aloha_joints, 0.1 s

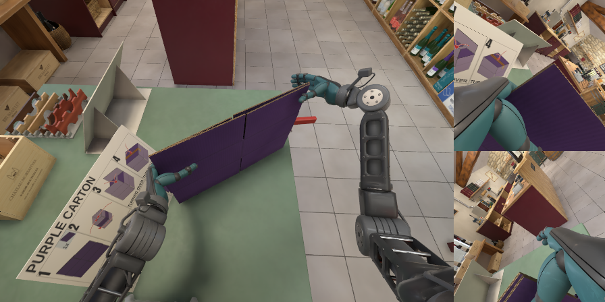R joints 14 28 27 95 69 -69 52, 599 -440 307, 46 86 -22, 81 -50 -29, 96, tips 15 -36 106, 21 130 107, 4 131 108, -13 131 104. L joints 22 28 -48 122 0 -53 135, 526 -29 258, 40 -89 -22, -84 -45 31, 81, tips 15 1 125, 21 -95 126, 4 -95 125, -12 -95 121. Torso joints 365. Base. Head -25 58. Camera 222 -29 755, 48 -22 -85, -42 -91 0
[0.387, 0.481, -0.836, 2.123, -0.006, -0.930, 2.352, 0.84, 0.015, 0.001, 0.125, 0.021, -0.095, 0.126, 0.004, -0.095, 0.125, -0.012, -0.095, 0.121, 0.250, 0.489, 0.480, 1.662, 1.202, -1.210, 0.901, 1.00, 0.015, -0.036, 0.106, 0.021, 0.130, 0.107, 0.004, 0.131, 0.108, -0.013, 0.131, 0.104, 0.365, 0.000, 0.000, 0.000, -0.437, 1.014]

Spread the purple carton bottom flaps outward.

[0.387, 0.480, -0.836, 2.123, -0.007, -0.930, 2.352, 0.84, 0.015, 0.001, 0.124, 0.021, -0.094, 0.125, 0.004, -0.095, 0.125, -0.013, -0.095, 0.122, 0.240, 0.480, 0.478, 1.655, 1.201, -1.200, 0.885, 1.00, 0.015, -0.037, 0.106, 0.021, 0.130, 0.107, 0.004, 0.131, 0.108, -0.012, 0.130, 0.105, 0.365, 0.000, 0.000, 0.000, -0.436, 1.014]
